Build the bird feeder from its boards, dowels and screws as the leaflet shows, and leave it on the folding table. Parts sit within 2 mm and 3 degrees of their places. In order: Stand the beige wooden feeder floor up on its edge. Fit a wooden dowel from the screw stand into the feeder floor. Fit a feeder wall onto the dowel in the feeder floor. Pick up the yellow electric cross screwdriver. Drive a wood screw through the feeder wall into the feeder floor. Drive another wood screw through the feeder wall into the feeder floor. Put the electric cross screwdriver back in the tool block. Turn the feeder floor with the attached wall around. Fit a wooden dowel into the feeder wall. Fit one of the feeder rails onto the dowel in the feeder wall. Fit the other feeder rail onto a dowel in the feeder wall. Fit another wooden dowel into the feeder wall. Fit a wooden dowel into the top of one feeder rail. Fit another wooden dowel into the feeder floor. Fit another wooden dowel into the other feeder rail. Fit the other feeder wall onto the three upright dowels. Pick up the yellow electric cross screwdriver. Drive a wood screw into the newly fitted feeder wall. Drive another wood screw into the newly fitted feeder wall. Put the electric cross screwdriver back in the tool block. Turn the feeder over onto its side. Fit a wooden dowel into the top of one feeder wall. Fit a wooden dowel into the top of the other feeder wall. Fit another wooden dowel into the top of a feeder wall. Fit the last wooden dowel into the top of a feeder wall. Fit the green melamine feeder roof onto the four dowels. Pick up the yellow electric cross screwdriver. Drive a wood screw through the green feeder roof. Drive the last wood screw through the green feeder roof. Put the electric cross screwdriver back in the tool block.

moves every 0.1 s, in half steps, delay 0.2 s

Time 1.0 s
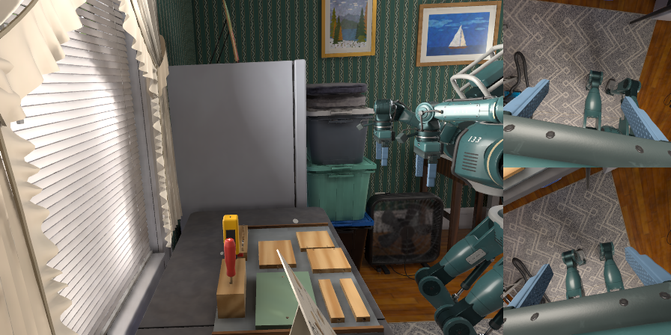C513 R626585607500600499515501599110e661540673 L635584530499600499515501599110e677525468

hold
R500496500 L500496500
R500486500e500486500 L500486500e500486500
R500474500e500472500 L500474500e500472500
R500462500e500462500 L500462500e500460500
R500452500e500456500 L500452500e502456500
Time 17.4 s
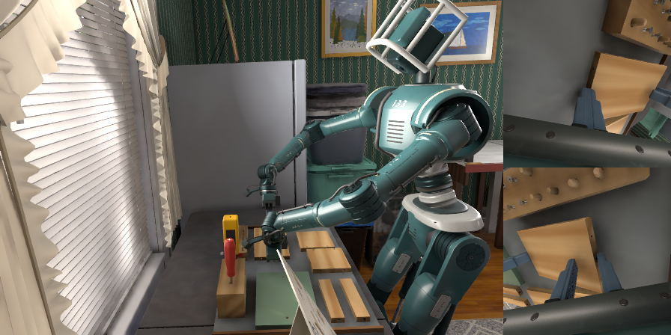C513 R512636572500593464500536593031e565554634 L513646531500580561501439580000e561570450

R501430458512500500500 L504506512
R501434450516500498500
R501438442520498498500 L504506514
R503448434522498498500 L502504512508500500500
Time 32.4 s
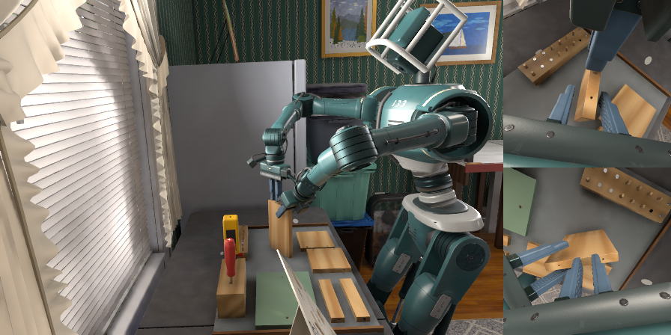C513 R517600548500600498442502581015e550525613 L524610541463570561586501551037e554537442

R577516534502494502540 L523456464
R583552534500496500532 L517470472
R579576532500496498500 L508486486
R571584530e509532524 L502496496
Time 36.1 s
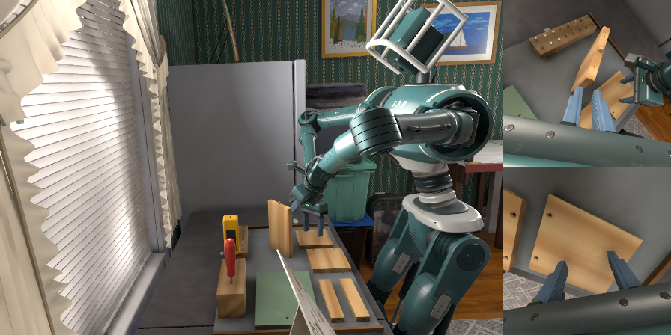C513 R553640570502600494443506582051e562543635 L535605529473577558571475566006e560528430

R499504540462562487500 L547590561509468452500
R497502538462562487500 L545590563507468454500
R497500532470550489500 L547590557509468452500
R497500524480536494500 L547588551509468452500e501580546
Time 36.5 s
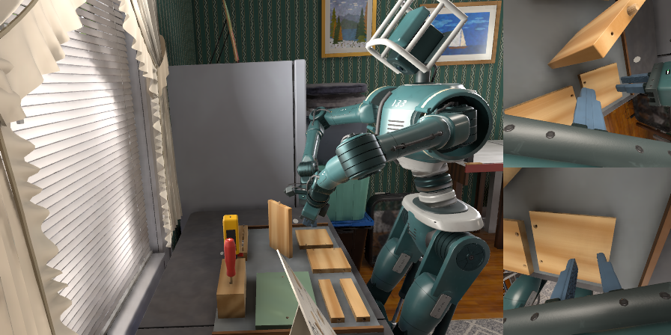C513 R553639578503596472477528593030e574543647 L543620539486580558543452577000e556540437

R500500514490520496500 L539572533509470458500
L530548519507478468500
L516524504504488482500
L504508502502496494500
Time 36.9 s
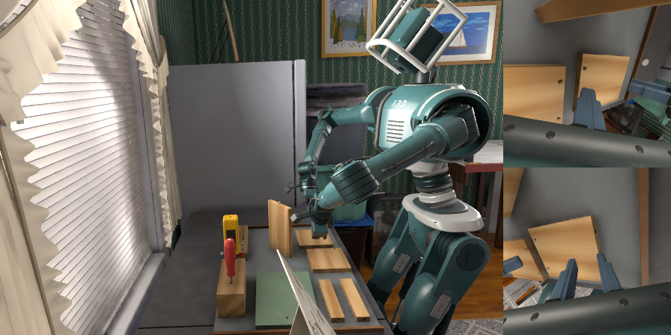C513 R552639582500592460500540592030e585543655 L552637548499579561508439579000e556557447

hold
L500500500
R500502500
R500508498498500500500 L500508498
R502516498 L500516498
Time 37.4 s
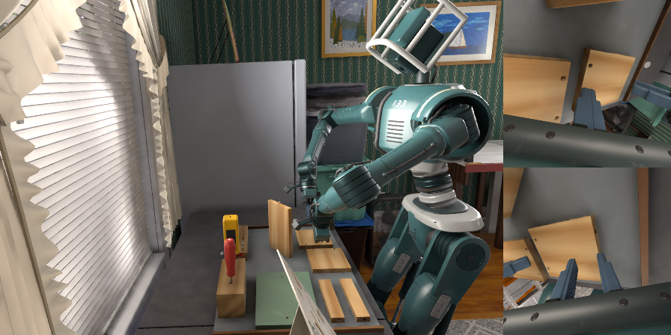C513 R552639582500592460500540592030e585543655 L554639549501579562502438578000e557560447

R502524500 L500522500
R502528502 L500524500
R500524500 L500522500
R500518500 L500518500
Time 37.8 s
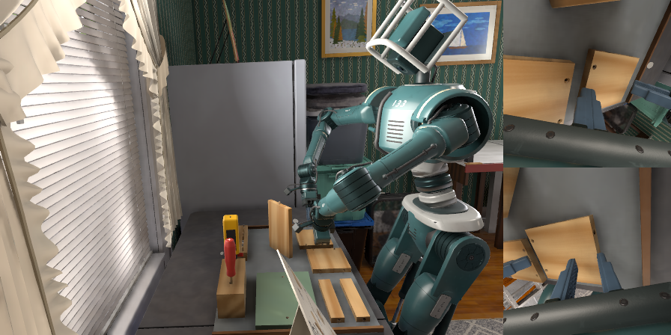C513 R552642582500591459500541591030e584545654 L554642548501579562502438579000e558563448

R500508498 L500510504
R500502496 L500504508
R500500492 L500500510
R500500490 L500500508
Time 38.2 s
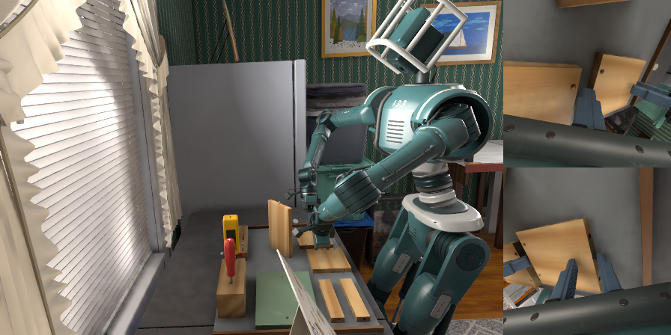C513 R552645582500591459500541591030e583547653 L554645549501579562502438578000e558564449

R500500490 L500500506
R500498490
R500488490 L500500506
R498474490500498502500e498484502
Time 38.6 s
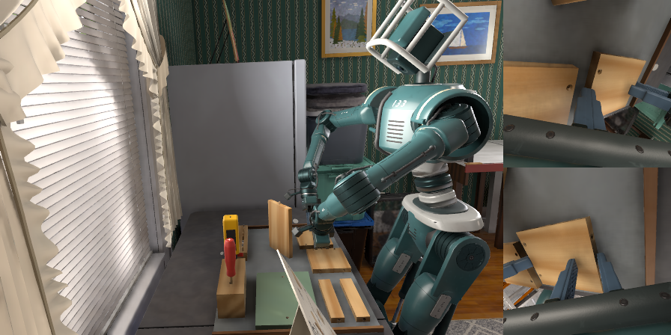C513 R552645581500592460500540592031e582547652 L554645550501579562502438579000e558564450

R498460488502498502500
R500454486504500500500 L502502508
R500446482504500500500
R501442476506500500500 L502502510
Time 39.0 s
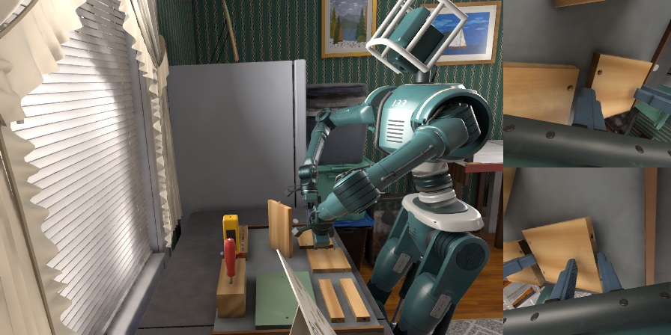C513 R552641580500593462499538593031e582544653 L553645550501579561502439579000e558564450

R501442468512500500500 L502504510
R501446460518500500500 L502504510
R499450454524500499500 L502506506504500500500
R499452452526500499500 L500504500506500500500
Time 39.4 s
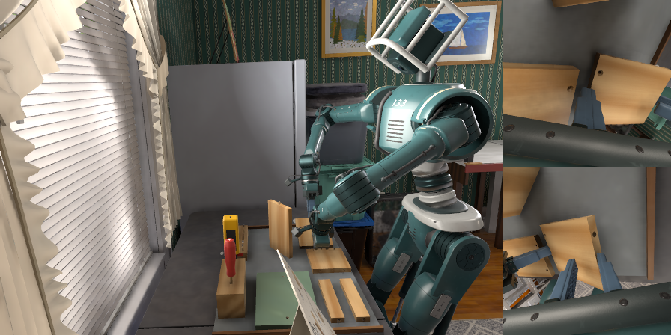C513 R552629577499595469500531595030e581540653 L553646550501579561502439579000e558564450

R499460446528500501500e420476424 L500502498510500500500
R499466444530500501500 L500502496512500500500e502498492
R501476444532500501500 L500502494512500500500
R501480442530500499500 L498498492512500500500
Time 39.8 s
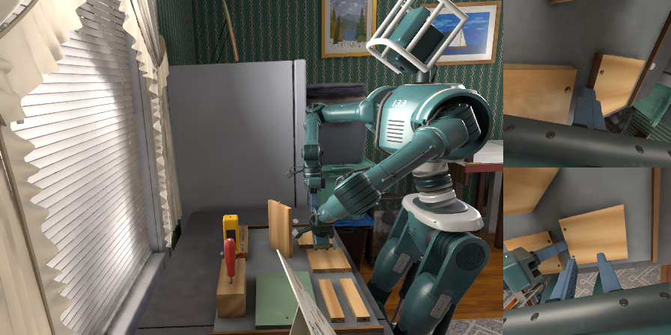C513 R552620566500599487500513599030e567536641 L554646551501576565502435576000e559565450

R499486446526500499500 L498488484508500500500
R499490452524500501500 L498478480506500500500
R501496460520498500500 L500480478
R501498468514498500500 L500488482
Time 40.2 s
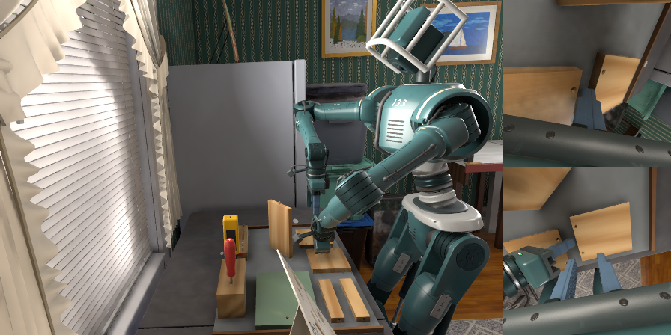C513 R552615554500600508500492600030e552533620 L554645549501570571502429570000e559564447

R500500480508500500500 L500494490
hold
L500500500
hold
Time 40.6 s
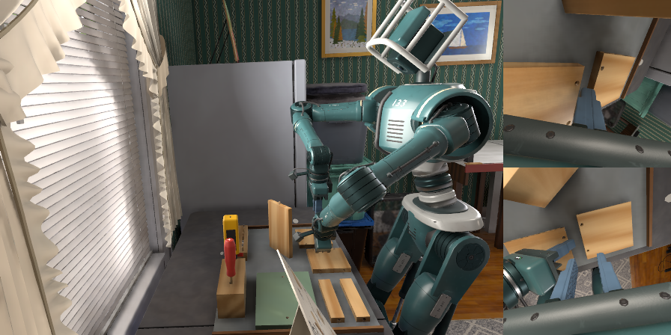C513 R552615547500598519500481598030e548533607 L554642545501569572502428569000e559561444

L500498498
R500490500 L500484488
R500482504498500500500 L500472480498500500500
R499492524488500500500 L500476488486500500500
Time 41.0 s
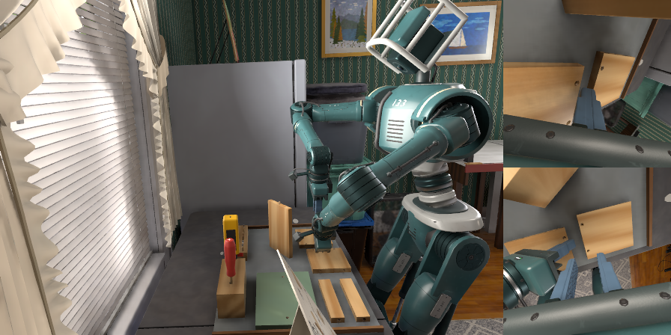C513 R552615547500598519500481598030e548533607 L554642545501570572502428569000e559559443

R499514548476500499500 L498488504478502500500
R501542568468500499500 L499500532480502500500
R500560576462500499500 L501506552488500500500
R500568580460500499500 L505508538
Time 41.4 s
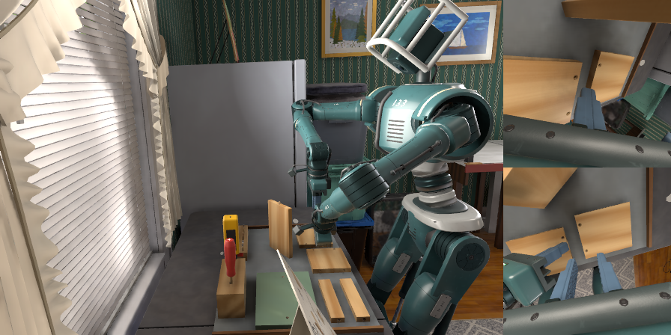C513 R552614552500599511500489599030e551532617 L553638543501575566502434575000e559557442

R500566580458500501500 L502502514
R502566578460500501500
R500564576462500499500
R499552564468500499500
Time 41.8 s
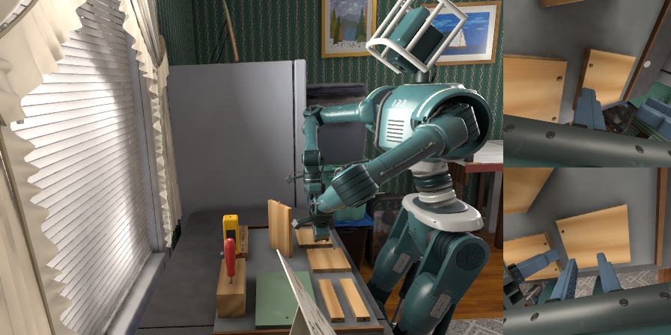C513 R552629571500598479500521598030e575541648 L554639550501579562502438579000e557560449

R499536548476500501500e543502527
R499520526488500502500e520498512
hold
R500500500500500500500
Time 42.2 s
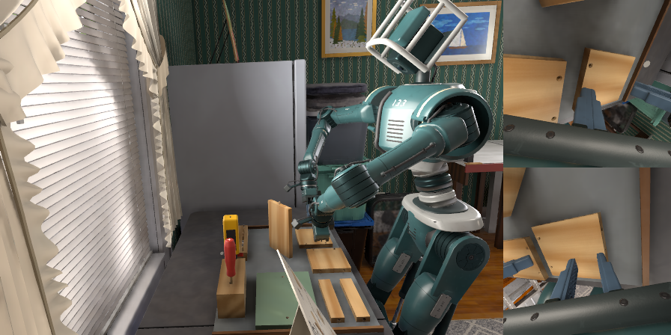C513 R553638582500592461500539592030e585542655 L554639550501579562502438579000e557560449

hold
R500500500 L500502500
R500506500 L500508502
R498514500 L500516502500500502500
R500522500500502498500 L500524500
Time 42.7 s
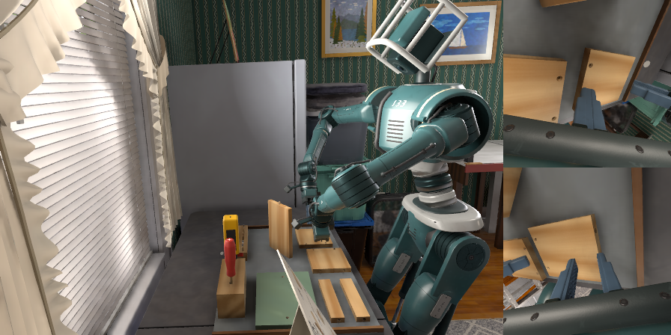C513 R552639584500591459500541591030e585543655 L553639550501579562502438579000e557561449

R500526500 L500526500
R500522500500500500500 L500522500
R500516500 L498516500
R500508498 L500510504
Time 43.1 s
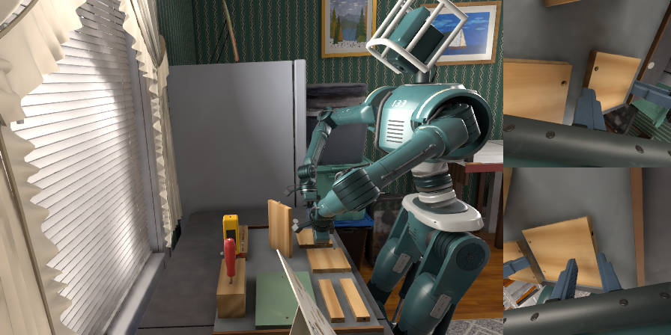C513 R552643584500591459501541591030e584544654 L554643550500579562503438579000e558563450

R500502496 L500504508e496498512
R500500492 L500502510
R500500490 L500500510
R500500490 L500502506
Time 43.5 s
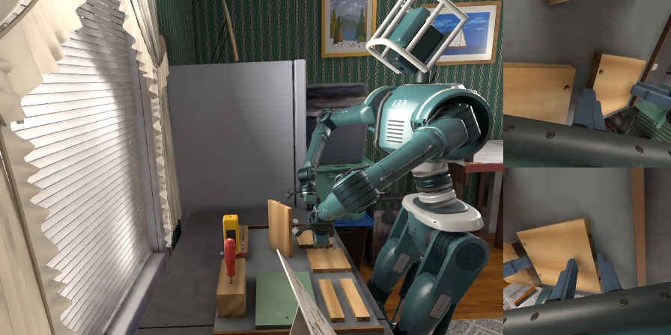C513 R552645583500591459500541591030e583545653 L553645551500579562503438579000e557564452

R500498490
R500488490500500500500
R498474490502500500500
R498460488502500500500
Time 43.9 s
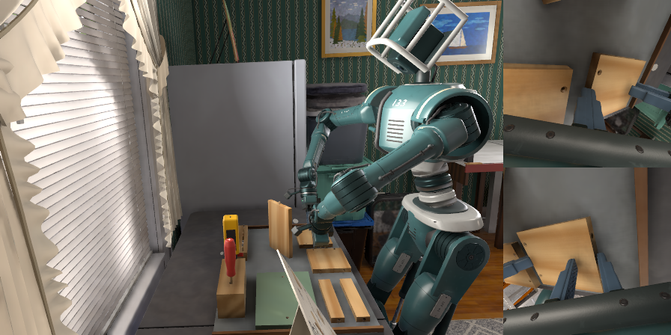C513 R552645583500592460501540592031e582545653 L553645552500579561503439579000e557564452

R498452486502500500500
R500446482504500500500 L502502508
R501444476508498500500 L502504510
R499442468512498500500
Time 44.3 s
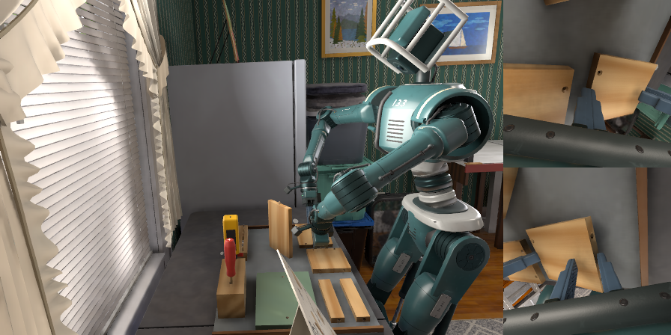C513 R552638582500593463501537593031e583542654 L553646551500579561503439579000e557564452

R499444460518500500500 L500506510
R499448452522500500500 L502506510504500500500
R499454446524500501500e427478442 L502506508506500500500
R499462440526500501500e418478426 L502504508512500500500
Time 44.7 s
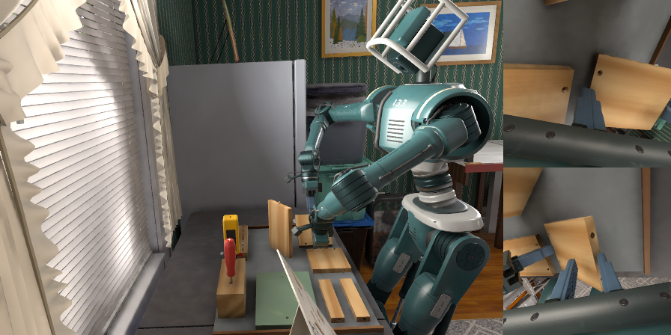C513 R552626577500596474501526596031e579538652 L553646551500579561503439579000e557564452

R501470436528500499500e414482408 L500504506514500500500
R501478436528500499500e420486400 L502502506514500498500
R499486438528500501500e430488392 L500498502514500498500
R499494442526500501500 L500486494512500500500
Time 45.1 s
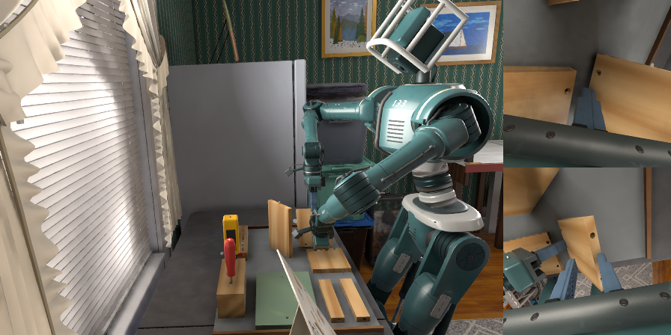C513 R552617564500600497501503600031e559532632 L553646551500574567503433574000e559565450

R499498448522500500500 L500476488508500500500
R499500456518500500500 L500480480504500500500
R501502466514500500500 L500488482
R500504480 L498494488
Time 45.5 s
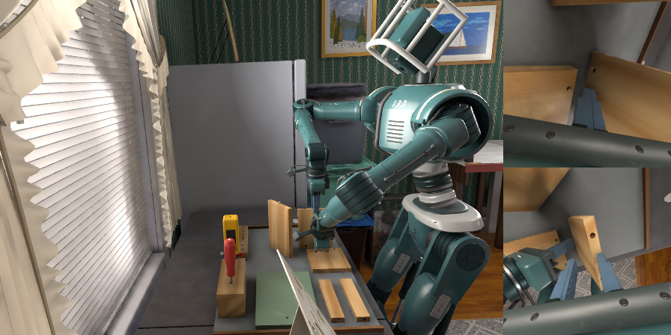C513 R552614554500599514501486599031e551531616 L554644550501570571503429570000e559564447

hold
hold
hold
R500490500
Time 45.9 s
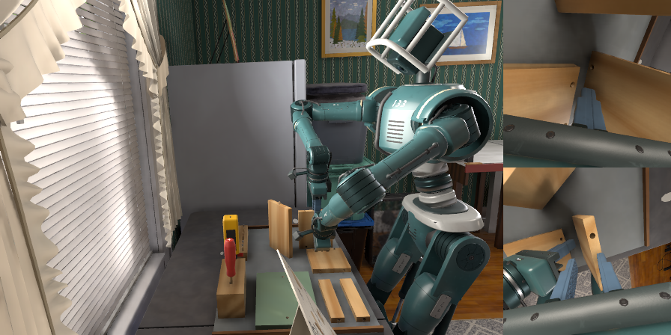C513 R552614549500598520501480598030e548532607 L553642547501569572503428569000e559562445

R500480500500502500507
R500472502500522502500
R502472504500546504500
R502482504500564504500
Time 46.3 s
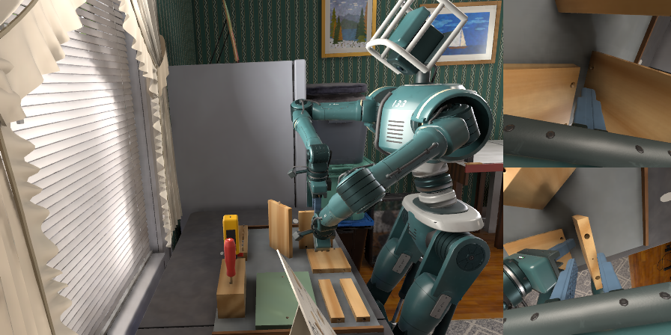C513 R552612549501598520503480598037e548530608 L553642547501569572503428569000e559562445

R502494504500572506500
R500500504500576506500
R502500504500576506500
R502500504502576506500e504498512
